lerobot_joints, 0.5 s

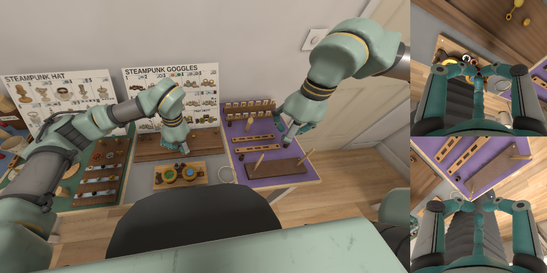R joints 109 65 -92 133 -114 117 7, 344 -291 1035, 0 0 -100, -93 -38 0, 17, tips 0 -17 132, 14 8 133, -14 9 133. L joints 72 19 -74 111 -152 134 9, 424 41 913, 0 1 -100, 87 -49 0, 8, tips 0 13 132, 11 -6 132, -10 -6 132. Torso joints 359. Base. Head -8 52. Camera 100 -12 1387, 61 -9 -79, -14 -99 0
{"right_j1.pos": 108.6, "right_j2.pos": 65.4, "right_j3.pos": -92.3, "right_j4.pos": 133.3, "right_j5.pos": -113.7, "right_j6.pos": 116.9, "right_j7.pos": 7.0, "right_grip.pos": 12, "right_thumb_x.pos": 0.0, "right_thumb_y.pos": -16.6, "right_thumb_z.pos": 132.1, "right_index_x.pos": 14.5, "right_index_y.pos": 8.0, "right_index_z.pos": 132.7, "right_middle_x.pos": -14.4, "right_middle_y.pos": 8.5, "right_middle_z.pos": 133.0, "left_j1.pos": 72.5, "left_j2.pos": 19.2, "left_j3.pos": -73.9, "left_j4.pos": 111.4, "left_j5.pos": -152.0, "left_j6.pos": 133.5, "left_j7.pos": 9.2, "left_grip.pos": 6, "left_thumb_x.pos": 0.0, "left_thumb_y.pos": 12.6, "left_thumb_z.pos": 131.6, "left_index_x.pos": 10.6, "left_index_y.pos": -5.9, "left_index_z.pos": 131.9, "left_middle_x.pos": -10.3, "left_middle_y.pos": -6.0, "left_middle_z.pos": 132.3, "t1.pos": 359.4, "forward.pos": 0.0, "left.pos": 0.0, "turn_left.pos": 0.0, "pan.pos": -8.0, "tilt.pos": 51.9}

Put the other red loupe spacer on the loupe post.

{"right_j1.pos": 108.6, "right_j2.pos": 65.2, "right_j3.pos": -92.3, "right_j4.pos": 133.3, "right_j5.pos": -113.7, "right_j6.pos": 116.9, "right_j7.pos": 7.2, "right_grip.pos": 12, "right_thumb_x.pos": 0.0, "right_thumb_y.pos": -16.2, "right_thumb_z.pos": 132.3, "right_index_x.pos": 14.6, "right_index_y.pos": 8.0, "right_index_z.pos": 132.8, "right_middle_x.pos": -14.3, "right_middle_y.pos": 8.5, "right_middle_z.pos": 133.0, "left_j1.pos": 67.3, "left_j2.pos": 7.4, "left_j3.pos": -74.4, "left_j4.pos": 117.3, "left_j5.pos": -162.4, "left_j6.pos": 143.8, "left_j7.pos": 65.7, "left_grip.pos": 0, "left_thumb_x.pos": 0.0, "left_thumb_y.pos": 7.1, "left_thumb_z.pos": 128.0, "left_index_x.pos": 3.4, "left_index_y.pos": -1.8, "left_index_z.pos": 126.5, "left_middle_x.pos": -1.5, "left_middle_y.pos": -1.0, "left_middle_z.pos": 125.8, "t1.pos": 359.6, "forward.pos": 0.0, "left.pos": 0.1, "turn_left.pos": 0.0, "pan.pos": -8.0, "tilt.pos": 52.0}
